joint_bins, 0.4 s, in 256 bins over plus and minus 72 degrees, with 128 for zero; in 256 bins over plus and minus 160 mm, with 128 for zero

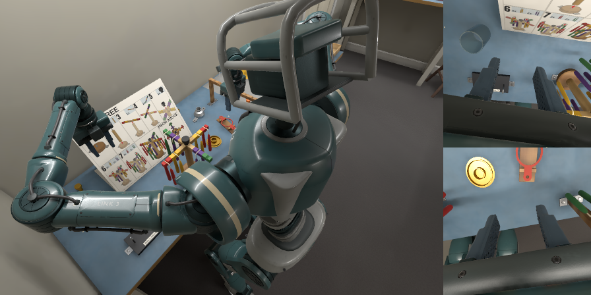R joints 122 53 -124 119 -77 74 51, 396 -225 193, 0 1 -100, 13 -99 -1, 50. L joints 102 51 -93 90 98 -97 -140, 500 286 256, 0 -1 -100, 1 -100 1, 46. Torso joints 406. Base. Camera -150 354 851, 47 -44 -76, -70 -71 -3

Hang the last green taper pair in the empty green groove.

126 163 130 133 116 142 106 117 128 128 128 128 128 128 128 106 128 128 128 128
